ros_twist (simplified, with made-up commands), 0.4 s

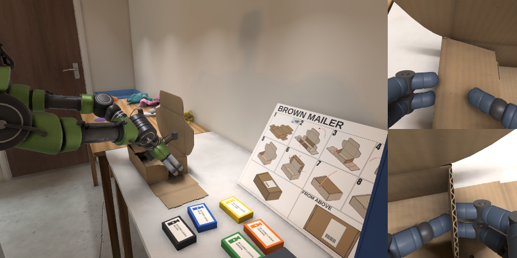R 504 -100 803, 56 -18 -81, -17 -98 10, 0, tips 0 -7 128, 12 7 130, -12 6 131. L 488 110 848, 69 -6 -72, -6 -100 2, 30, tips 0 24 124, 12 -22 131, -12 -24 131. Base. Camera 139 -772 1222, 51 80 -32, 84 -54 -1

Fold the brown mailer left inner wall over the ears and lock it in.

right_twist: {linear: {x: 0.000, y: 0.000, z: 0.000}, angular: {x: 0.00, y: 0.00, z: 0.00}}
right_gripper: {position: 0.000}
right_thumb: {thumb_x: 0.000, thumb_y: 0.000, thumb_z: 0.000}
right_index: {index_x: 0.000, index_y: 0.000, index_z: 0.000}
right_middle: {middle_x: 0.000, middle_y: 0.000, middle_z: 0.000}
left_twist: {linear: {x: 0.000, y: 0.000, z: 0.000}, angular: {x: 0.00, y: 0.00, z: 0.00}}
left_gripper: {position: 0.029}
left_thumb: {thumb_x: 0.000, thumb_y: 0.000, thumb_z: 0.000}
left_index: {index_x: 0.000, index_y: 0.000, index_z: 0.000}
left_middle: {middle_x: 0.000, middle_y: 0.000, middle_z: 0.000}
cmd_vel: {linear: {x: 0.000, y: 0.000}, angular: {z: -0.002}}
